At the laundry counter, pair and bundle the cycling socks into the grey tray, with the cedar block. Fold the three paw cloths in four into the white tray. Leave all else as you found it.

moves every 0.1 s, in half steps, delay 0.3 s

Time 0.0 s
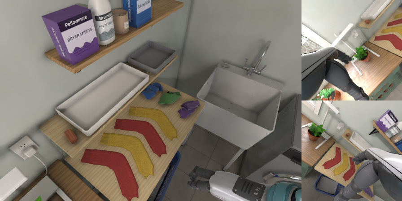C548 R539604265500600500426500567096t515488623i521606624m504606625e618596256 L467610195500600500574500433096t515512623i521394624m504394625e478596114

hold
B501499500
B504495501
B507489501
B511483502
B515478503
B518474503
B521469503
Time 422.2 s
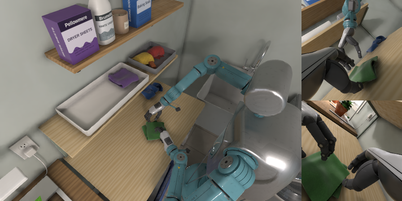C548 R509719399483598491410481461030t515524624i521569625m504569625e594647449 L520725374465574557538567436049t515486624i521421625m504421625e529692260

R530498520491478516500e499450486
R531506516491478513500e506488502
R531512513488478511500e511514515
R529518509488476511500e510526516
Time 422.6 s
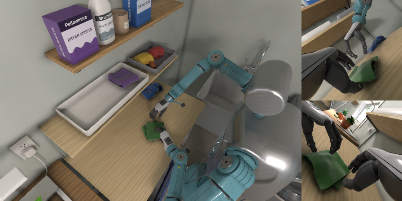C548 R515718402474595482421468448030t515524624i521569625m504569625e598639452 L520725374465574557538567436049t515486624i521421625m504421625e529692260

R529520506488476511500e510538519
R528520508487478512500e514540520
R528520508487478512500e508544515
R522518505489482509500e505538510
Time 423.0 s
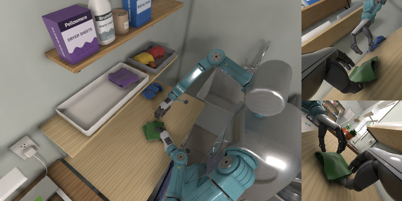C548 R522720405468590470435456438030t515524624i521569625m504569625e600640454 L520724374465574557538567436049t515486624i521421625m504421625e529692260

R515512504493486505500e506528508
R507506501e505512504
hold
R500500500
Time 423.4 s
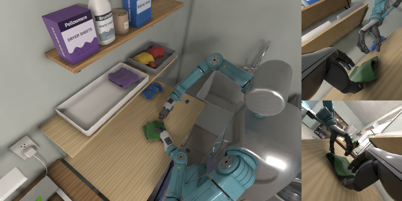C548 R527724406467584457449445433030t515524624i521569625m504569625e603649458 L520724374465574557538567436049t515486624i521421625m504421625e529692260

hold
Rt500499500i500501500m500501500
R498500496501500498500
R495502490507500495500
R490504487511500493500e489490491
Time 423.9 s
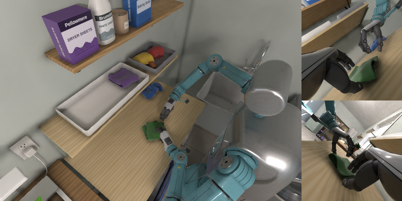C548 R528725406468583455452444432030t515524624i521569625m504569625e603650458 L520725374465574557538567436049t515486624i521421625m504421625e529692260

R490504484513500490500e486488488
R489504482515500489500
R489504482515500489500
R489506482515500489500
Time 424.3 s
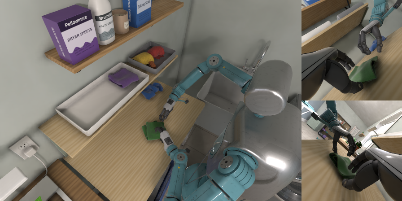C548 R527725404470586458450449430031t515524624i521570625m504570625e602649457 L520725374465574557538567436049t515486624i521421625m504421625e529692260

R492506485513502490500
R493506489511500493500
R495506493508500496500
R495508496505500497500e494500492
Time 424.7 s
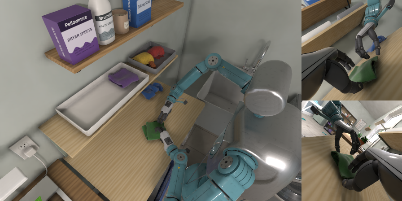C548 R525727401478592468446461425031t515524624i521570625m504570625e596644452 L520724374465574557538567436049t515486624i521421625m504421625e529693260

R498508496505500497500e495504496
R498506496
R498504496503500497500
hold
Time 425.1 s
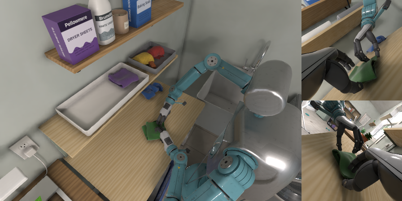C548 R524728400481595474445468423031t515524624i521570625m504570625e594642448 L520724374465574557538567436049t515486624i521421625m504421625e529692260

R500502500
Rm500501500
Ri501501500m500501501
Rt500502500i501499500m500499500
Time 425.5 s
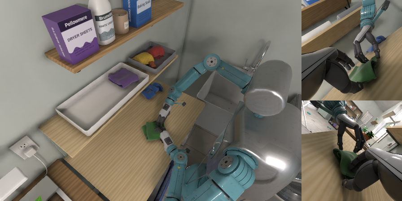C548 R524729399483596476444471422031t515524624i521570625m504570625e593642447 L520725374465574557538567436049t515486624i521421625m504421625e529692260

R498502499497500503500t500504500i500498500m500499500
R498502496495502506500t500502500i500499500m500498500
R498502496492502506500t500502500i500499500m500499500
R498500496488500508500t500507498i500496499m500498499
R498502496487498510500t501513497i499492498m500496499
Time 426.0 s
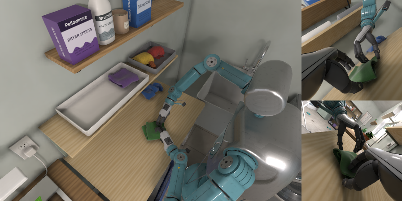C548 R524729399481595475445469423028t515526624i521569625m504569625e593643448 L520724374465574557538567436049t515486624i521421625m504421625e529692260

R498502499485500511500t502518495i499489497m500494499
R498502499485500511500i500491498
R500502500485500511500t501509497i500493498m500496499
R502502501488500508500t500506498i500494499m500496499
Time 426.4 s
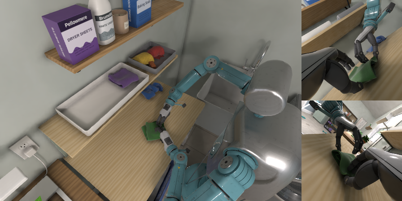C548 R523729398476591467447459426014t516535622i521563624m504565624e596649452 L520725374465574557538567436049t515486624i521421625m504421625e529692260

R502502501490500505500
R500502500493500505500t500507498i500493499m500497500
Ri500493498m500497500
R500502500499500502500t500509497i500492497m500496499
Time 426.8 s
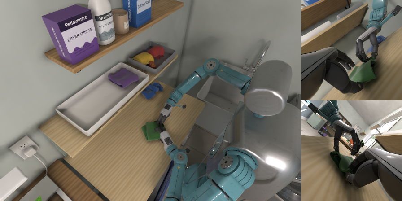C548 R523729397469586458450448431002t517542621i521558623m504560623e599656455 L520724374465574557538567436049t515486624i521421625m504421625e529692260

Rt500510497i499492497
hold
Ri499491497m501497499
hold
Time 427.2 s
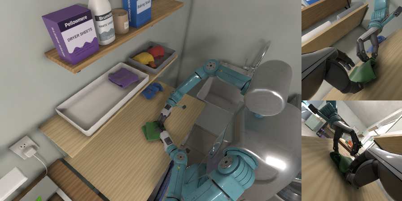C548 R523730397468584456451446432000t517542621i521558624m504558623e600658456 L520724374465574557538567436049t515486624i521421625m504421625e529692260

Rt501510496i500490497m500497500
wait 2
R499496502t500511496i500489497m500497499
R499492502
R499488502500498500500t500512495i499489496m500497499
R497484503t500513495m500496499
R497482503501498498500i499489496
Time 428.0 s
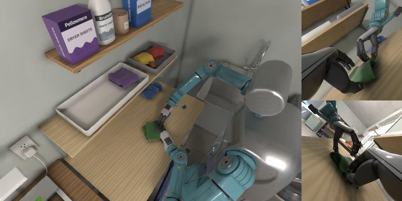C548 R523729397468584456451446432000t517542622i521557625m504556624e600658456 L520724374465574557538567436049t515486624i521421625m504421625e529692260

R500482503500496497500
R500482503501496498500t501514495
R497482503
R495484506500496500500i499488495m501497499
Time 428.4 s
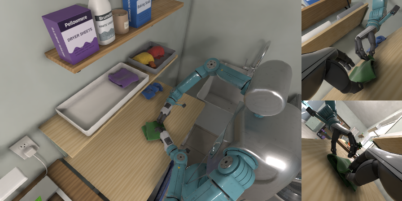C548 R523726398469584456452446431000t516542622i521557625m504554623e600655456 L520724374465574557538567436049t515486624i521421625m504421625e529692260

R492486506500494500500
R488490508501492498500t501514494
R486490507500492500500
R487490510500492500500
